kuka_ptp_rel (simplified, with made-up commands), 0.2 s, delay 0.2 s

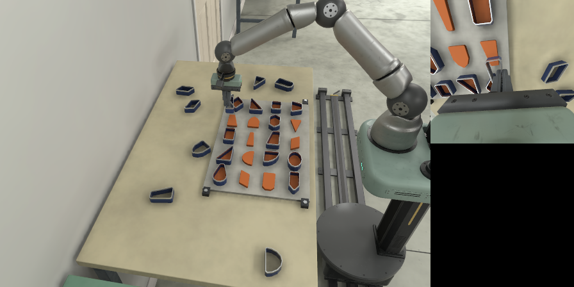R joints 30 48 37 79 -31 63 -78, 648 -83 79, 0 -1 -100, 100 0 0, 1. Torso joints 507. Base. Camera 441 1004 915, 17 -70 -69, -98 -19 -5

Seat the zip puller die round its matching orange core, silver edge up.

PTP_REL {A1 -2.06, A2 -3.83, A3 0.26, A4 6.97, A5 1.01, A6 -3.07, A7 5.88}
GRIP(0.5)
